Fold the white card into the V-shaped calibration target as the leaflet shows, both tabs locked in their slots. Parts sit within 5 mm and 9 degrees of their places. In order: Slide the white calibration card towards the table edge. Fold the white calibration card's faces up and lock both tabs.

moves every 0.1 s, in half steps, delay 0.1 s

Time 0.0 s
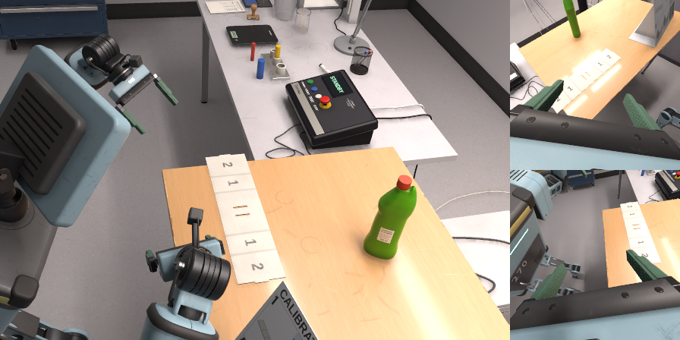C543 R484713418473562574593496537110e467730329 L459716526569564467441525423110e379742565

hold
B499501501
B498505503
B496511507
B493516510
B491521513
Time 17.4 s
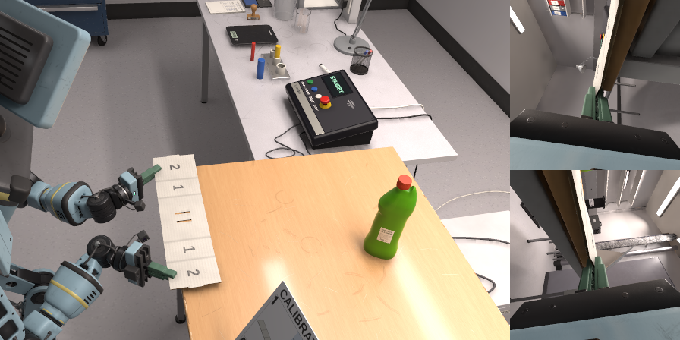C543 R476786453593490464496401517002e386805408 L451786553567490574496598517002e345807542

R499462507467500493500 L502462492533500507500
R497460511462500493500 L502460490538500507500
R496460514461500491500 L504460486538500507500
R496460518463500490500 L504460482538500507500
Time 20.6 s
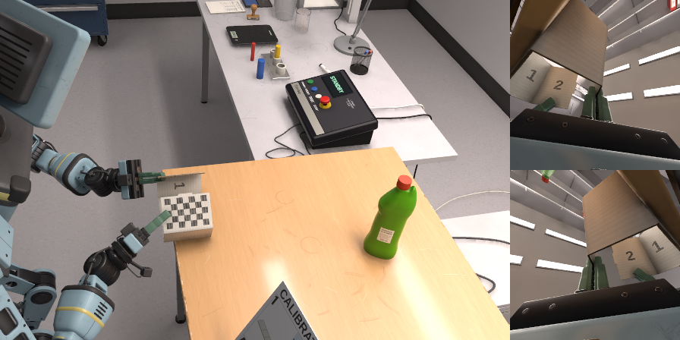C543 R468763487569462562486577563002e411789379 L460764519590463476485423563002e346798573

R500522504462500493500 L501520497539500509500
R502522504462502493500 L501520497539500509500
R502524504462500493500 L501520497539500509500
R501524502462500493500 L501520497537500510500
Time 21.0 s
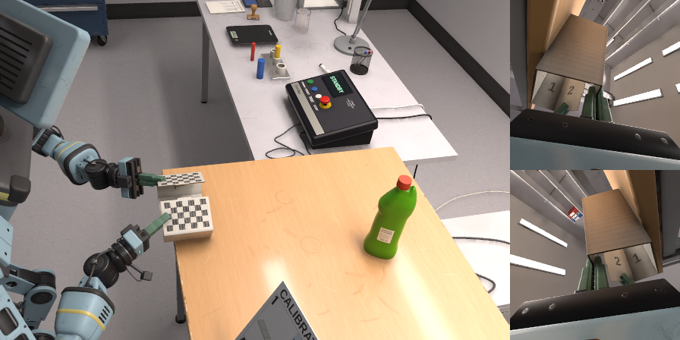C543 R468767488568475569491590542002e414784375 L460767518592475469490410542002e350791584

R501524502462500493500 L502522499537502510500
R501524502462500493500e538458486 L501522502537502510500
R501524502462500493500 L501522502537502510500
R501522502462500493500 L502522499537502510500
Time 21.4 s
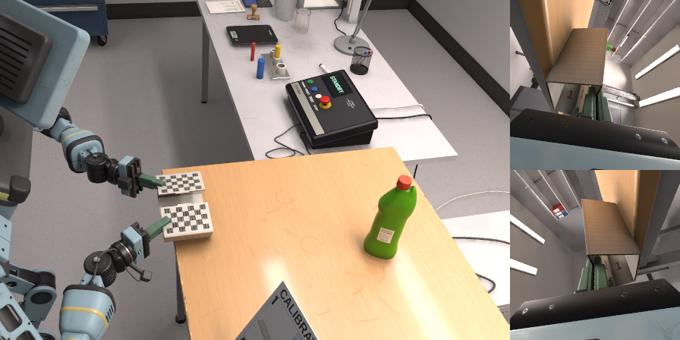C543 R468772488567492574498599511002e421776371 L459772518593493464497401511002e357780596

R501522502463498495500 L502520499537502510500
R501522502463498495500 L502520499537502510500
R499522503462498493500 L503518496537502510500
R498520505462498493500 L503516494537502510500e541458512
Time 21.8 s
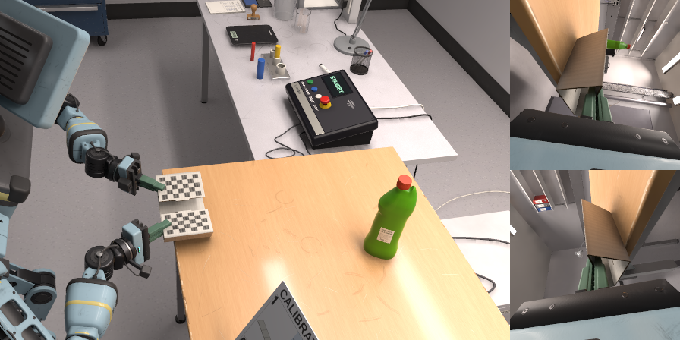C543 R468775488568509573505599484002e428768371 L459776518593510464504401483002e364770602

R498518508461498496500 L503516494537502510500e542460507
R498516510461498496500 L502514492537502510500e543468500
R497516511463498495500 L503512489535500511500e545474494
R497514511466498496500 L504510486532502508500e542478489
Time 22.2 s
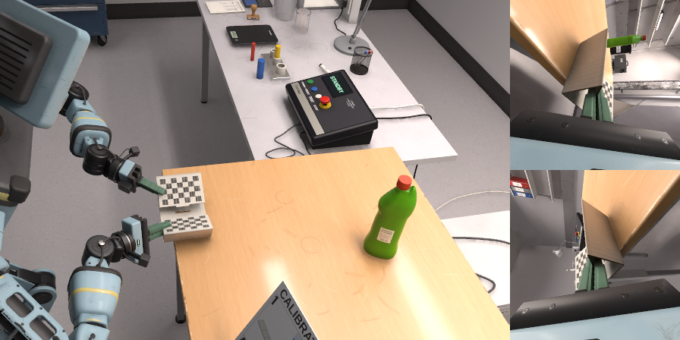C543 R468778489569524568511589457002e435762374 L460779517592526469510411456002e373762603

R497514511472498499500 L503508489526502506500e536482490
R497512511481498499500 L502506492519500506500
R498510508487498500500 L502504495511500503500
R498510505 L502502495505502502500
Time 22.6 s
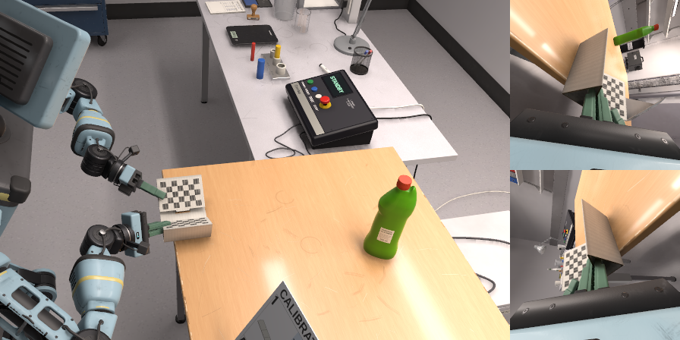C543 R467779491570533563515580441002e440759380 L460780515590535475514421441002e381759601

R497508504497500504500 L501502497
hold
hold
R498506505497498504500 L499502503
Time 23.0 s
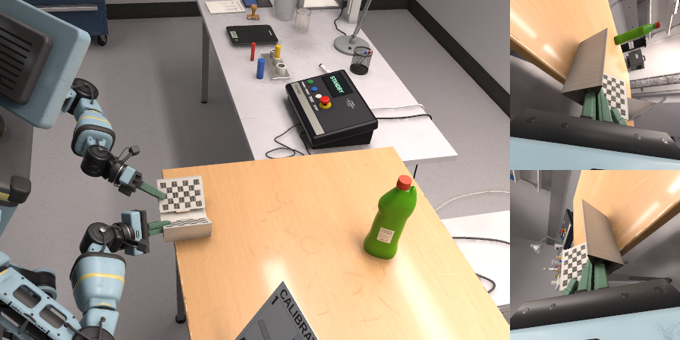C543 R467779491571534562515578439002e441759381 L460780515590535475514422440002e382758600

R497506511495498503500 L499502507501500502500
R497508511489500501500 L500502504504500503500
R498510508485500501500e516486521 L500502500506500503500
R498510505487500500500 L501504497511502503500
